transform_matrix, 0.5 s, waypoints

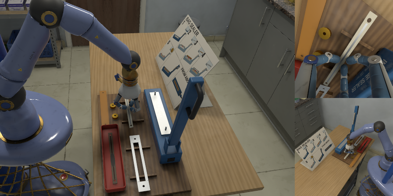R 429 223 36, 0 0 -100, 92 38 0, 16, tips 0 -19 133, 12 8 131, -13 8 131. Base. Camera 619 -518 818, -11 72 -68, 97 21 7
matrix: -0.381 0.924 -0.001 0.429 0.924 0.381 0.001 0.223 0.001 -0.001 -1.000 0.036; gripper: 0.016; thumb: 0.000 -0.019 0.133; index: 0.012 0.008 0.131; middle: -0.013 0.008 0.131
base: 0.000 0.000 0.000

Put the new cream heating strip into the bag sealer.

matrix: -0.381 0.924 0.001 0.498 0.924 0.381 -0.011 0.211 -0.011 -0.004 -1.000 0.102; gripper: 0.001; thumb: 0.000 -0.017 0.131; index: 0.011 0.006 0.131; middle: -0.011 0.007 0.130
